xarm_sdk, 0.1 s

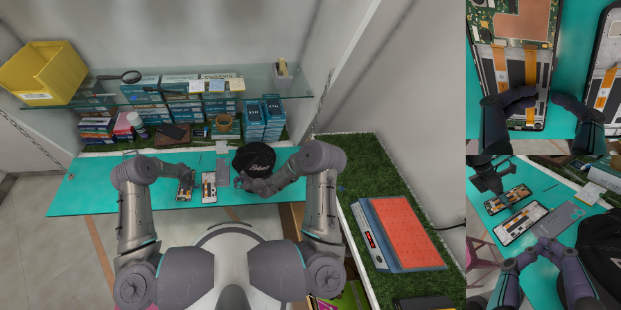R 326 -34 850, 46 60 -65, 79 -61 -1, 0, tips 0 -4 94, 8 -1 96, -8 -1 95. L 343 175 753, 0 0 -100, -8 -100 0, 15, tips 0 14 84, 8 -13 85, -8 -13 85. Camera 48 -4 1526, 52 -3 -86, -6 -100 0
right.set_servo_cartesian([325.8, -33.7, 849.5, -179.5, -49.5, 52.1])
right.set_gripper_position(0)
right.move_thumb(0.0, -4.4, 94.4)
right.move_index(7.6, -0.8, 96.0)
right.move_middle(-7.6, -0.5, 95.4)
left.set_servo_cartesian([343.0, 175.0, 752.5, 179.7, 0.0, -4.4])
left.set_gripper_position(154)
left.move_thumb(0.0, 13.6, 84.2)
left.move_index(7.6, -12.8, 84.6)
left.move_middle(-7.6, -12.8, 84.6)

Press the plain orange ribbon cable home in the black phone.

right.set_servo_cartesian([325.8, -33.5, 849.4, -179.5, -49.5, 52.1])
right.move_thumb(0.0, -3.3, 93.7)
right.move_index(7.6, -1.8, 95.6)
right.move_middle(-7.6, -2.0, 94.7)
left.set_servo_cartesian([343.5, 174.6, 751.1, 179.7, 0.0, -4.4])
left.set_gripper_position(156)
left.move_thumb(0.0, 14.3, 84.3)
left.move_index(7.6, -12.4, 85.1)
left.move_middle(-7.6, -13.1, 84.6)
